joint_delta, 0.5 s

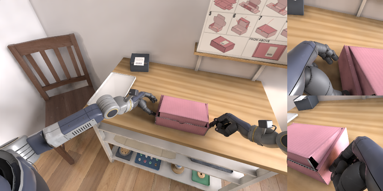R joints 83 42 -80 97 87 -62 9, 472 -195 821, -8 76 -64, 99 10 0, 0, tips 21 44 80, 17 50 125, 6 43 75, -10 41 66, -22 39 60. L joints 58 52 -93 101 45 -36 71, 533 58 823, 10 -76 -65, -99 -13 0, 66, tips 17 -7 124, 23 -87 126, 6 -87 125, -10 -41 66, -22 -39 59. Torso joints 474. Base. Head 12 46. Camera 112 16 1337, 68 14 -72, 21 -98 0

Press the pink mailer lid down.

R462590564531544460531500t501500499i500498500m500500500r500500500l500500501 L530592524512628497465501t499501500m500500500r500500500l500500500 B500500500
